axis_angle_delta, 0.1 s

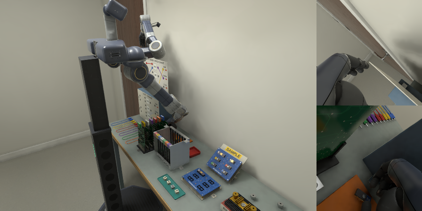R 425 71 24, 9 6 -99, -45 89 1, 14, tips 17 26 107, 17 68 108, 6 43 74, -10 40 66, -21 39 60. L 392 383 645, 0 0 -100, -25 -97 0, 96, tips 15 12 123, 21 -106 124, 4 -106 125, -13 -107 122, -28 -104 102. Base. Camera -238 -1166 846, 38 84 -39, 90 -43 -5

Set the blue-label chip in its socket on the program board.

right position: 0.0 0.0 -0.3; gripper: 1.4; thumb: 0.0 0.0 0.0; index: 0.0 0.0 0.0; middle: 0.0 0.0 0.0; ring: 0.0 0.0 0.0; little: 0.0 0.0 0.0
left position: 0.0 0.0 0.0
base: 0.0 0.0 0.0
